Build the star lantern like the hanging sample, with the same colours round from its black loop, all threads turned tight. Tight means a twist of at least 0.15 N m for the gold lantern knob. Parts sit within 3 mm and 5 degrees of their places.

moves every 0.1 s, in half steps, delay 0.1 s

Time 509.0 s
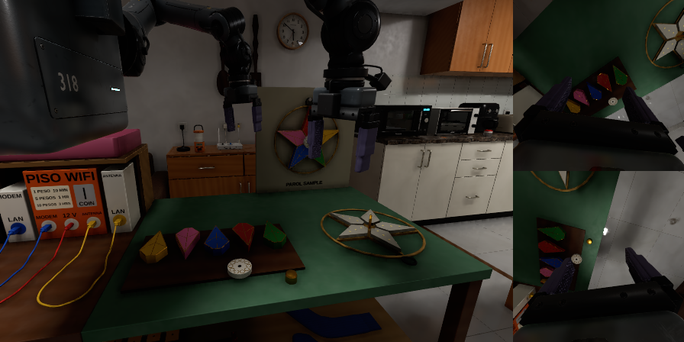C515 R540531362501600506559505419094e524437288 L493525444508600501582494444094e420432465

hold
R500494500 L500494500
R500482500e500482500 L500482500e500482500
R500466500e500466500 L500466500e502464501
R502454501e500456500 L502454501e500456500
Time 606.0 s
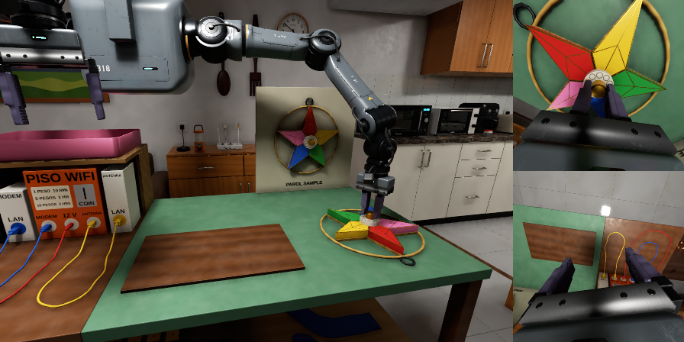C515 R424511353506600498412504452094e352417378 L593590428500600500434500575032e554464462

hold
L500500500500482500500
L500502500500438500500
L500502500500402500500
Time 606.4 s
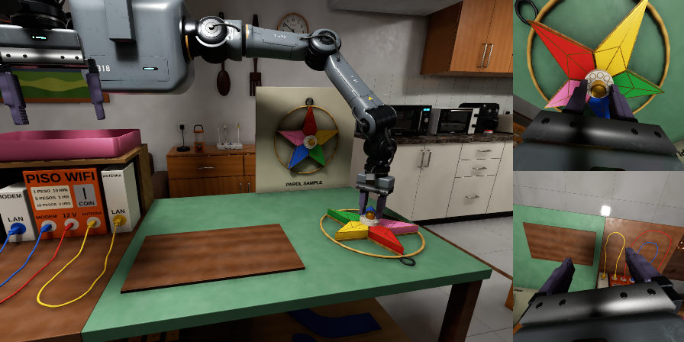C515 R424511353506600498412505452094e352417378 L593590428500600500420500560040e554464462

L500502500500388500500
L500500500500386500500
L500498500500386500500
L500498500500386500500
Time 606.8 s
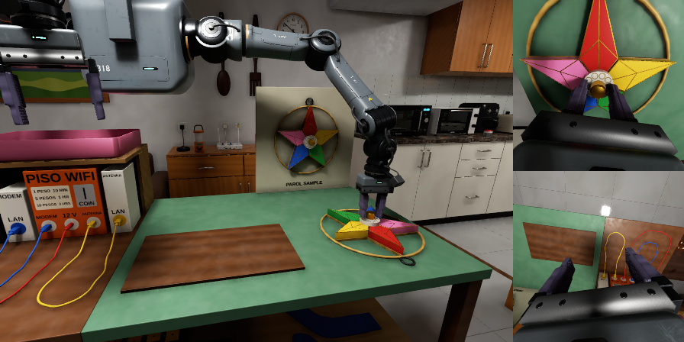C515 R424511353506600498412504452094e352417378 L593590428500600500402500478040e554464462

L500498500500386500500
L500500500500386500500
L500500500502386501500
L500500500502386501500
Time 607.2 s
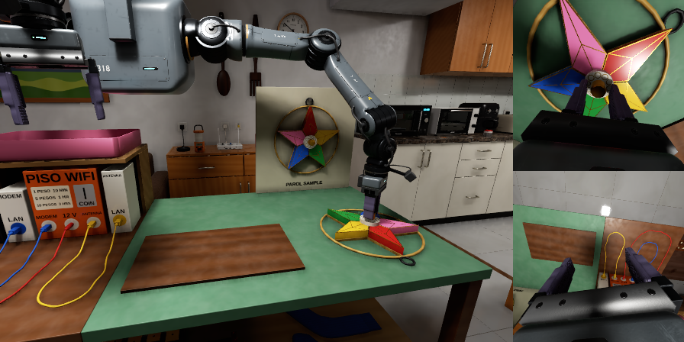C515 R424511353506600498412504452094e352417378 L593590428500600500464500407040e554464462

L500500500500386500500
L499500502500386500500
L500500500500386500500
L501500498500386500500
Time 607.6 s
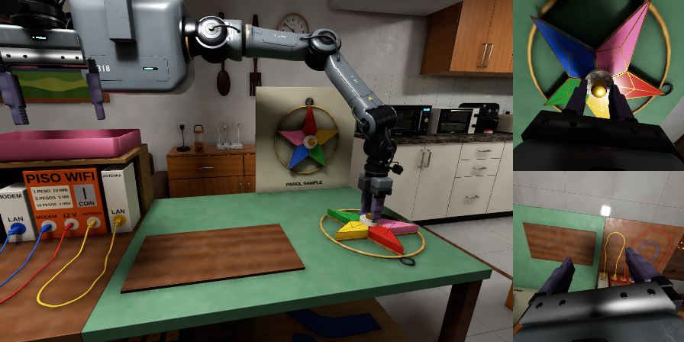C515 R424511353506600498412504452094e352417378 L593590428500600500538500408040e554464462

L500500500500386500500
L500500500500386500500
L500500500500386500500
L500500500500386500500
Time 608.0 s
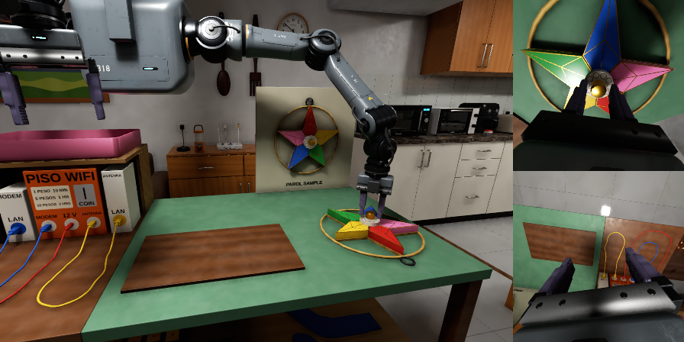C515 R424511353506600498412504452094e352417378 L593590428500600500598500481040e554464462

L500500500500386500500
L500500500500384500500
L500500500500386500500
L500500500500386500494
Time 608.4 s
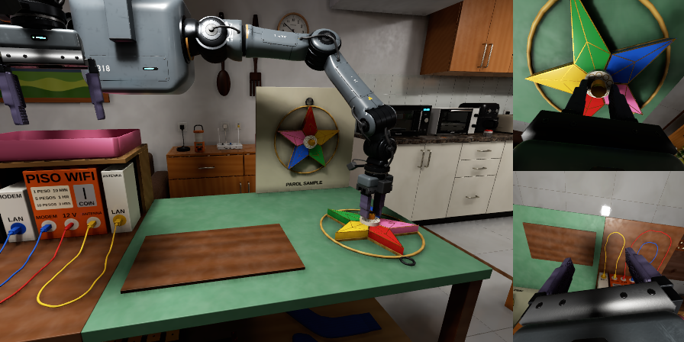C515 R424511353506600498412504452094e352417378 L593590428500600500584500554040e554464462

L500500500500386500500
L500500500500404500500
L500500500500448500500
L500500500500486500492
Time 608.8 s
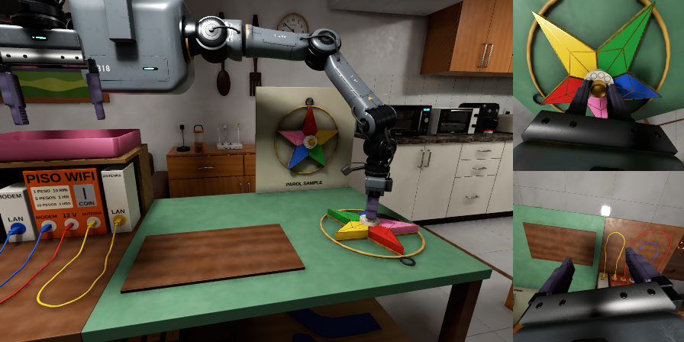C515 R424511353506600498412504452094e352417378 L593590428500600500533500595028e554464462

hold
L500500500499500502492
hold
L500500500500500500492
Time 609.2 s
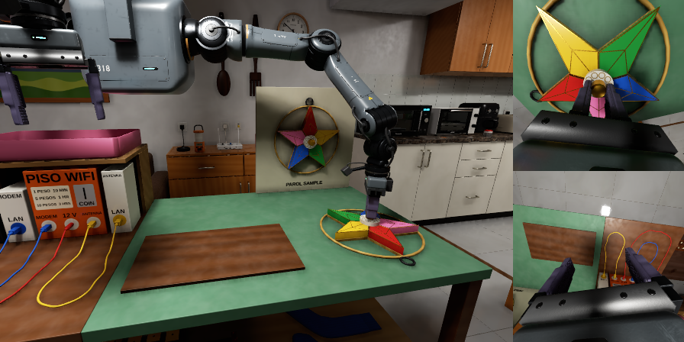C515 R424511353506600498412505452094e352417378 L593590428500600500533500595027e554464462

hold
hold
L500502500500548500500
L500504500500598500500
L500504500500614500500
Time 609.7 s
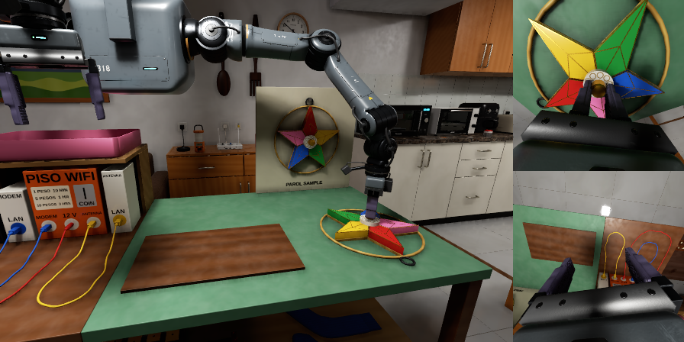C515 R424511353506600498412505452094e352417378 L593590428500600500564500577027e554464462

L500506500500614500500
L500506500500614500500
L500506500500616500500
L500504500500616500500
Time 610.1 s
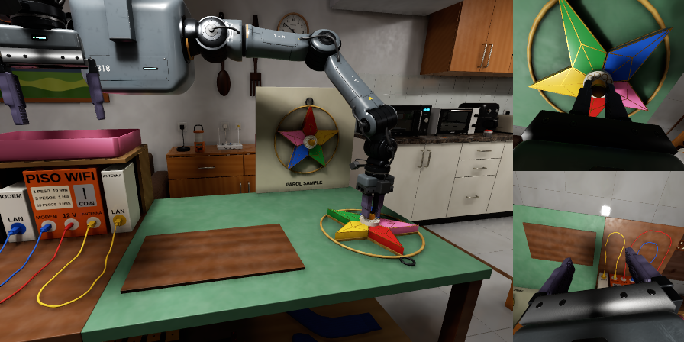C515 R424511353506600498412505452094e352417378 L593590428500600500600500490027e554464462

L500504500500616500500
L500504500500616500500
L500504500500616500500
L500504500500616500500
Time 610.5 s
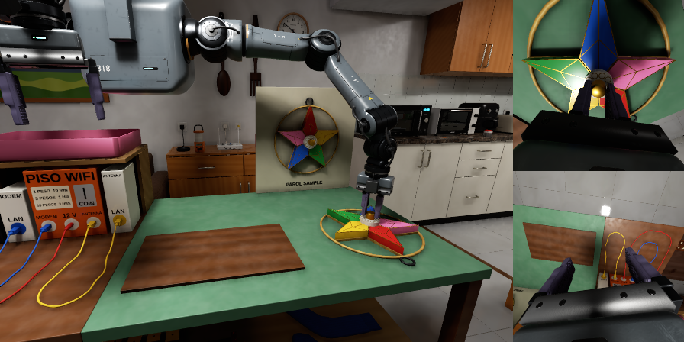C515 R424511353506600498412505452094e352417378 L593590428500600500565500424027e554464462

L500504500500614500500
L500504500500616500500
L500504500500616500500
L500504500500616500500
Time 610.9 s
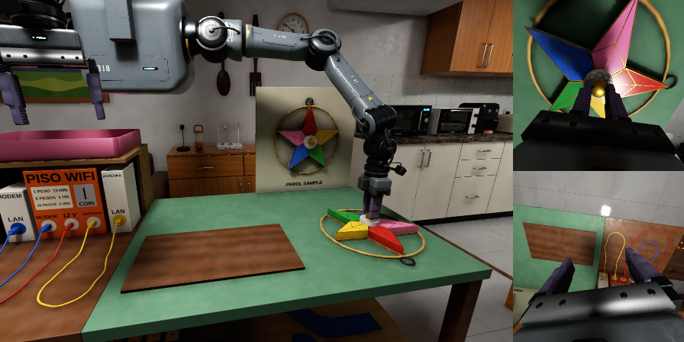C515 R424511353506600498412505452094e352417378 L593590428500600500473500404027e554464462

L500504500500616500500
L500504500500614500500
L500504500500614500500
L500504500500616500500
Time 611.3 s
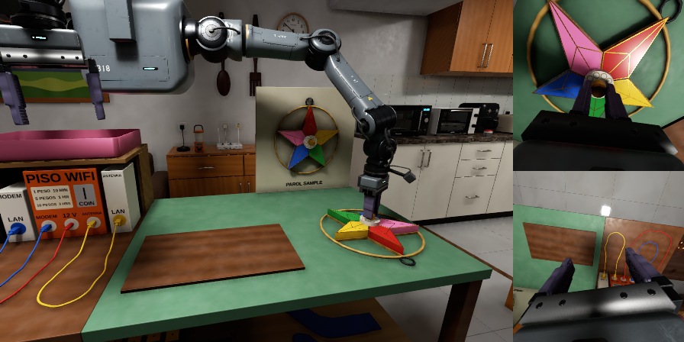C515 R424511353506600498412505452094e352417378 L593590428500600500409500459027e554464462

L500504500500616500500
L500506500500616500500
L500504500500616500500
L500504500500616500500
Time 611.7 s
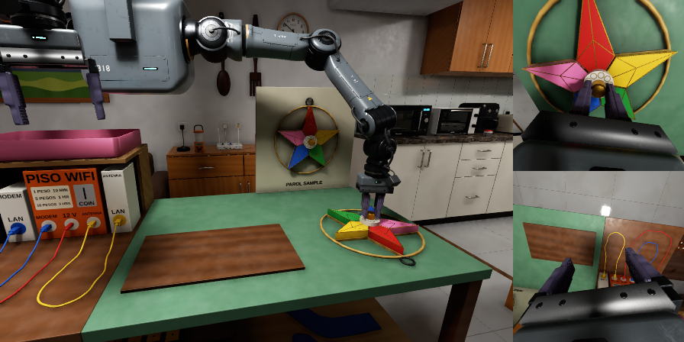C515 R424511353506600498412505452094e352417378 L593590428500600500410500543027e554464462

L500504500500608500500
L500504500500566500500
L500504500500524500500
hold
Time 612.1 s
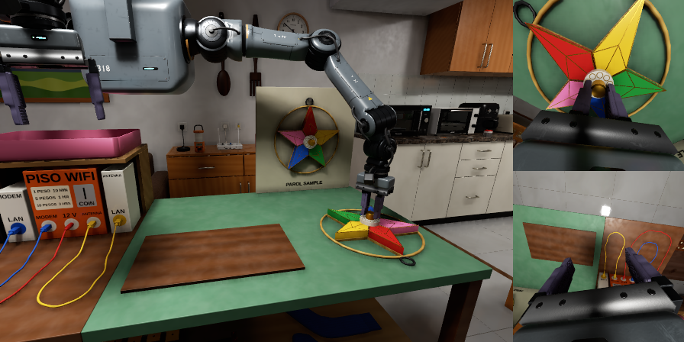C515 R424511353506600498412505452094e352417378 L593590428500600500434500575027e554464462

hold
L500500500
hold
hold
hold
L500500500500500500513
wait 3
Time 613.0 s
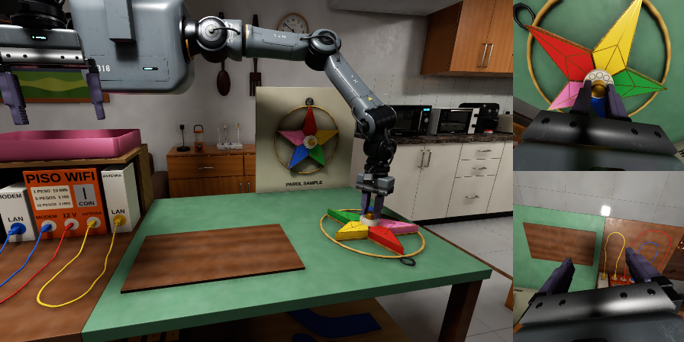C515 R424511353506600498412504452094e352417378 L593590428500600500435500576040e554464462

L500500500500496500500
L500502500500460500500
L500502500500416500500
L500502500500392500500
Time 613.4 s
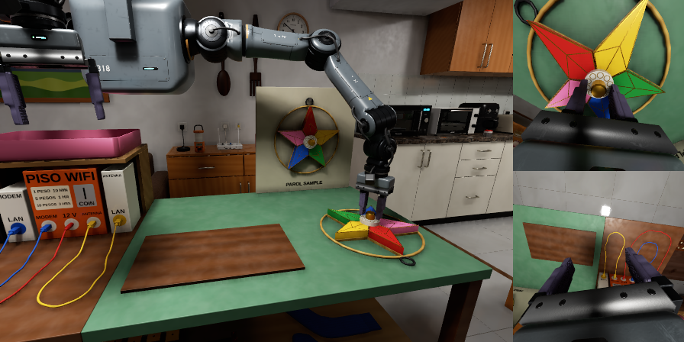C515 R424511353506600498412504452094e352417378 L593590428500600500414500551040e554464462

L500500500500386500500
L500498500500386500500
L500498500500386500500
L500500500500386500500
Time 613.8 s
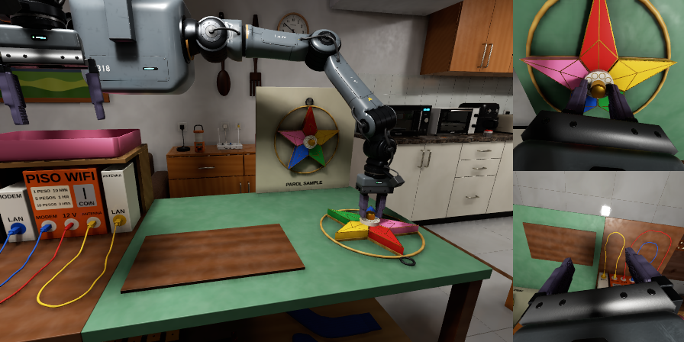C515 R424511353506600498412505452094e352417378 L593590428500600500405500467040e554464462

L500500500500386500500
L500500500500386500500
L500500500500386500500
L500500500500386500500
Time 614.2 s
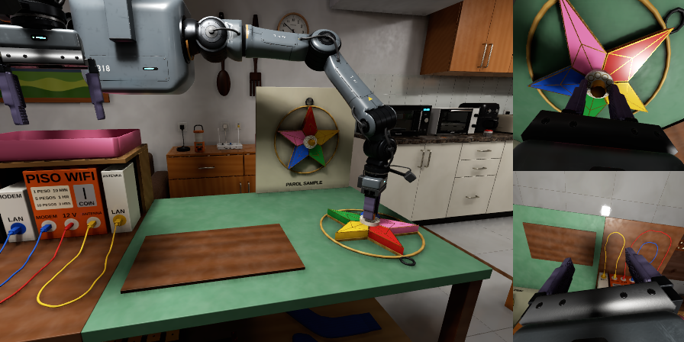C515 R424511353506600498412505452094e352417378 L593590428500600500464500407040e554464462

L500500500500386500500
L500500500500386500500
L500500500500386500500
L500500500500386500500
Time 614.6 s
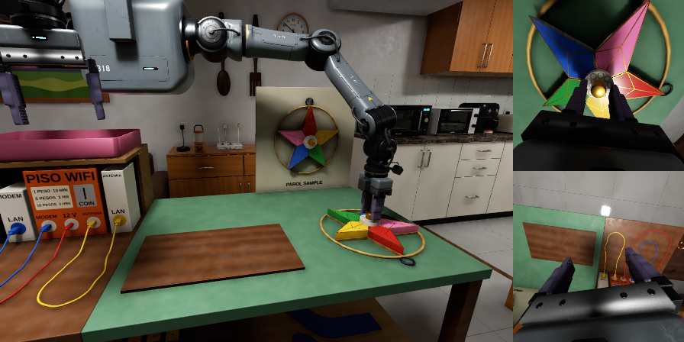C515 R424511353506600498412504452094e352417378 L593590428500600500548500412040e554464462

L500500500500386500500
L500500500500386500500
L500500500500386500500
L500500500500386500500
